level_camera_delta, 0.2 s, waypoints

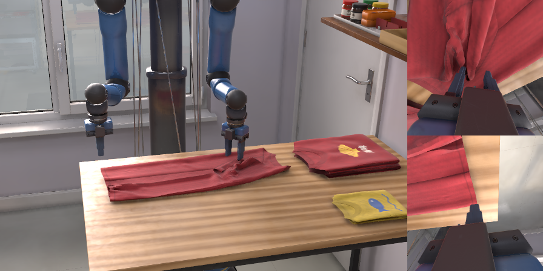R -368 852 1853, 0 100 0, -96 0 -28, 0. L 126 903 1951, 0 100 0, -81 -1 58, 44. Base. Camera 944, 0 39 92, 100 -1 0

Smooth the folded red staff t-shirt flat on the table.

L500505500500500500500 B500500500
